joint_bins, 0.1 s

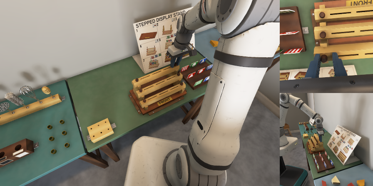R joints -8 23 107 1 50 -30, 554 70 148, 0 1 -100, -61 79 0, 25. Torso joints 435. Camera -7 163 673, 54 10 -83, 18 -98 0

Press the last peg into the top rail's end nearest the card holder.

129 125 126 128 133 127 60 128
